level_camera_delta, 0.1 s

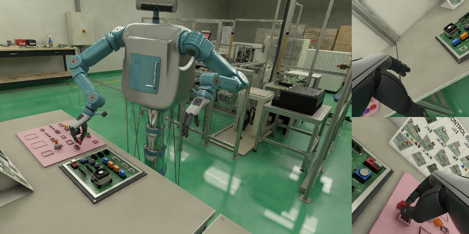R -461 558 979, -3 100 -4, -72 -5 -69, 0, tips 15 38 124, 16 57 125, 7 44 63. L 90 392 836, 0 100 0, 53 0 85, 96, tips 15 12 123, 21 -106 124, 4 -106 125. Base. Camera 622, 2 38 93, 100 -6 0

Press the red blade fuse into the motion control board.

R540498471500498500500t502513495i502487495m500501500 L500500500 B500500500
